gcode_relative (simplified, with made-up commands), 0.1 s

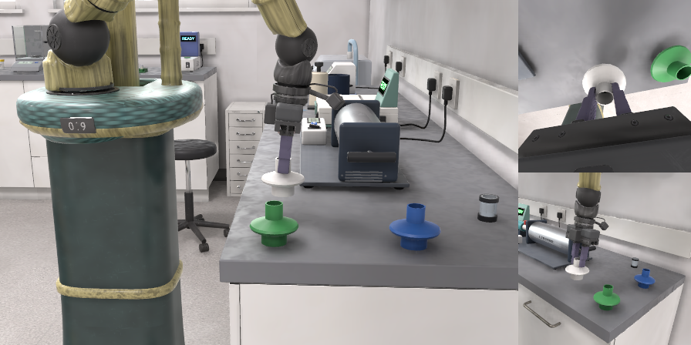R 122 401 980, -1 -10 -100, 100 0 -1, 27. Camera 1231 431 1258, -96 -7 -26, -7 100 -1

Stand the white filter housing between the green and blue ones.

G91 G1 X19.6 Y13.1 Z0.0 A0.0 B0.0 C-0.1 S20.7
